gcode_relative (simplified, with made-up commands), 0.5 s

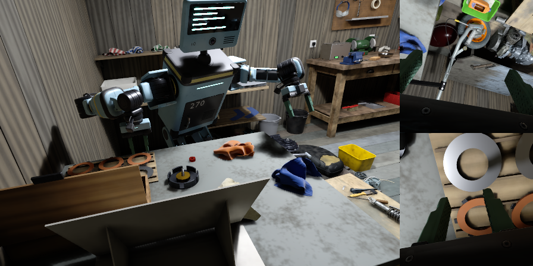R 323 -475 113, 0 0 -100, -27 -96 0, 44. L 588 195 173, 52 -8 -85, 14 99 -1, 110. Base. Camera 1175 -720 558, -77 49 -42, 56 83 -7

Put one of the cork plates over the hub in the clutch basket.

T1 G91 G1 X35.3 Y26.2 Z-0.2 A-0.1 B0.2 C4.4 S43.9
M100 (base) 0.0 0.0 -4.3
